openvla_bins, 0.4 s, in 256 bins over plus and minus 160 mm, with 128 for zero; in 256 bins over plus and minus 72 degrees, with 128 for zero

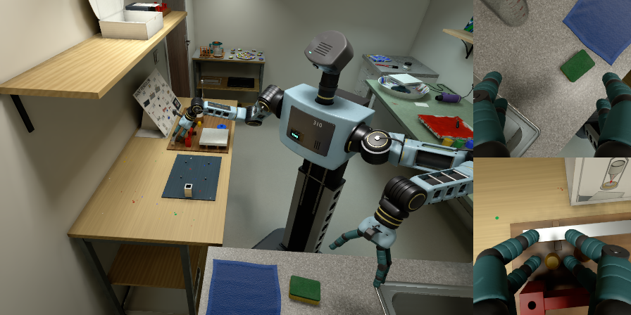R -324 -129 1511, -56 61 56, 14 -59 79, 29, tips 19 -22 131, 19 23 131, -19 23 131, -19 -22 131. L 321 277 725, -37 87 34, -60 -50 62, 112, tips 19 66 131, 19 -66 131, -19 -66 131, -19 66 131. Base. Camera 886, 4 -80 -60

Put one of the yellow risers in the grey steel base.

128 132 131 128 128 128 66 128 128 128 128 128 128 128 128 128 128 128 128 128 128 128 128 128 128 255 128 128 128 128 128 128 128 128 128 128 128 128 128 128 128
